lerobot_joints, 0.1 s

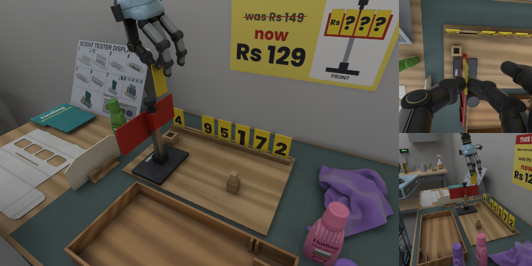R joints -11 12 -9 119 -3 41 82, 626 10 1154, 15 -6 -99, 20 -98 9, 0, tips 0 -11 175, 30 63 178, 0 11 175, -30 63 178. Torso joints 574. Camera 262 -505 1349, 58 58 -57, 68 -73 -5
{"j1.pos": -11.3, "j2.pos": 12.1, "j3.pos": -9.5, "j4.pos": 118.6, "j5.pos": -2.7, "j6.pos": 40.8, "j7.pos": 82.1, "grip.pos": 0, "thumb_x.pos": 0.0, "thumb_y.pos": -10.8, "thumb_z.pos": 175.1, "index_x.pos": 30.3, "index_y.pos": 62.8, "index_z.pos": 178.4, "middle_x.pos": 0.0, "middle_y.pos": 11.1, "middle_z.pos": 175.4, "ring_x.pos": -30.3, "ring_y.pos": 62.5, "ring_z.pos": 178.0, "t1.pos": 574.0}

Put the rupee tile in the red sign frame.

{"j1.pos": -9.8, "j2.pos": 12.3, "j3.pos": -9.1, "j4.pos": 118.5, "j5.pos": -0.3, "j6.pos": 40.6, "j7.pos": 79.5, "grip.pos": 0, "thumb_x.pos": 0.0, "thumb_y.pos": -2.5, "thumb_z.pos": 171.4, "index_x.pos": 30.3, "index_y.pos": 63.3, "index_z.pos": 178.3, "middle_x.pos": 0.0, "middle_y.pos": -0.3, "middle_z.pos": 170.4, "ring_x.pos": -30.3, "ring_y.pos": 62.8, "ring_z.pos": 177.8, "t1.pos": 574.0}
